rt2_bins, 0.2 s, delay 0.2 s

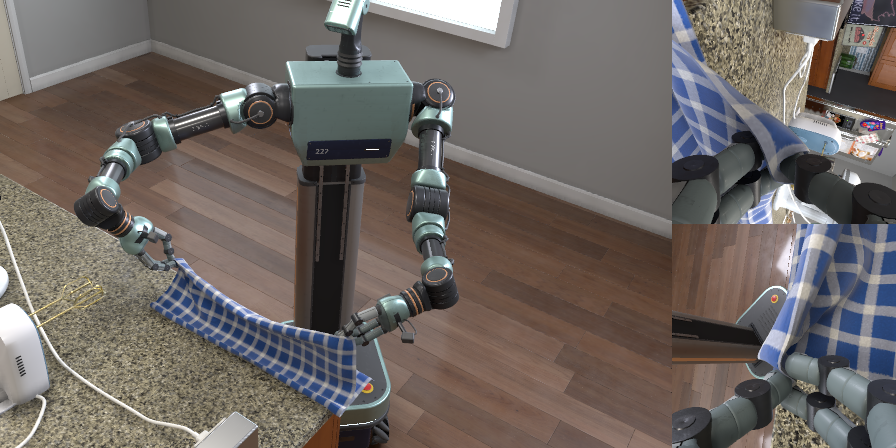R 381 -480 1034, -16 60 -79, 73 -46 -50, 0, tips 0 -4 144, 12 9 145, -12 4 148. L 702 -112 1048, 21 -93 -31, 23 -26 94, 0, tips 0 4 145, 12 -5 148, -12 -4 147. Camera 1742 -362 2061, -81 17 -56, 17 98 6

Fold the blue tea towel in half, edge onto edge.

0 123 134 118 129 133 128 255 128 128 128 128 128 128 128 128 128 121 134 118 133 123 122 255 128 128 128 128 128 128 128 128 128
